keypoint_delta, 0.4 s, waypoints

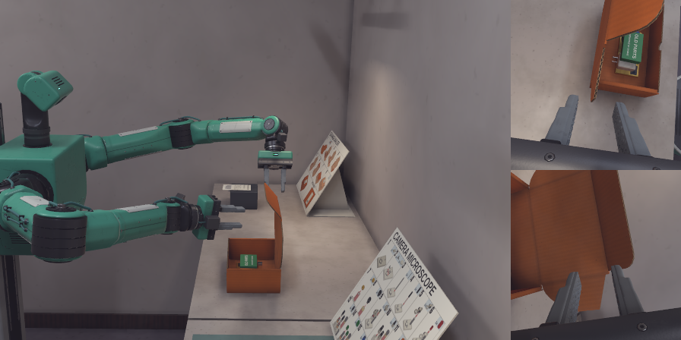R -35 534 1501, 87 15 47, 17 -98 0, 35. L 74 537 1795, 1 83 -55, -100 -1 -3, 40. Base. Camera 757, 1 26 97, 100 -2 0

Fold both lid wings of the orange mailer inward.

R523460457454560507490573507 L500501501500499499500499499 B500500500
